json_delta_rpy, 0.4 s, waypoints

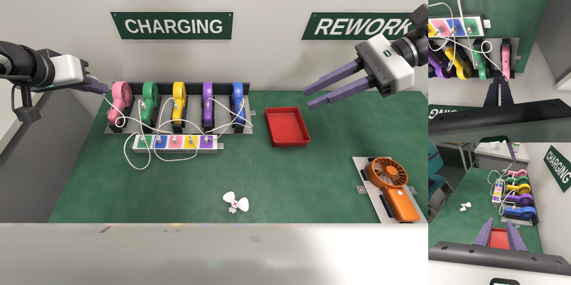R 481 -245 198, 1 75 -66, 100 -1 0, 38. L 540 319 173, 60 -8 -79, -6 99 -15, 7. Base. Head 0 58. Camera 139 0 530, 53 0 -85, 0 -100 0

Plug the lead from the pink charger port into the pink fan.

{"right": {"position": {"x": 0.1, "y": 0.1, "z": -0.1}, "rotation": {"roll": -0.1, "pitch": 0.1, "yaw": 0.0}}, "left": {"position": {"x": 6.3, "y": 15.1, "z": -58.3}, "rotation": {"roll": 8.3, "pitch": -2.8, "yaw": -3.6}, "grip": 0.00}, "base": {"forward": 0.1, "left": 0.2, "turn_left": 0.0}, "head": {"pan": 0.1, "tilt": 0.0}}
